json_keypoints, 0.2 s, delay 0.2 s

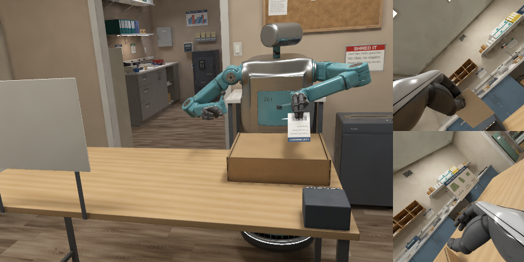R 493 -261 202, 83 56 0, 56 -83 0, 30, tips 15 24 124, 21 69 126, 4 69 125. L 698 84 241, 82 -1 -58, -58 0 -82, 0, tips 15 -42 123, 20 -53 124, 4 -55 124. Base. Camera 1922 23 536, -93 -25 -27, -24 97 -7
{"right": {"points": [393.4, -328.3, 202.7, 479.1, -240.7, 202.5, 506.8, -281.8, 202.4], "thumb": [15.0, 24.3, 124.1], "index": [21.1, 68.9, 125.7], "middle": [3.8, 68.9, 125.3]}, "left": {"points": [600.0, 84.5, 310.0, 692.1, 83.6, 232.4, 703.6, 83.6, 248.7], "thumb": [14.9, -42.3, 122.6], "index": [20.3, -53.0, 124.3], "middle": [4.4, -55.3, 123.9]}, "base": [0.0, 0.0, 0.000]}

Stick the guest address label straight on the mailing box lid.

{"right": {"points": [393.3, -328.2, 202.9, 479.1, -240.6, 202.8, 506.7, -281.7, 202.7], "thumb": [15.1, 23.8, 124.2], "index": [21.0, 68.1, 125.7], "middle": [3.9, 68.1, 125.3]}, "left": {"points": [544.6, 52.5, 292.8, 642.8, 52.8, 223.0, 653.0, 52.8, 240.2], "thumb": [15.2, -47.3, 121.0], "index": [20.0, -47.1, 122.0], "middle": [4.5, -54.1, 123.4]}, "base": [0.3, 0.0, 0.000]}
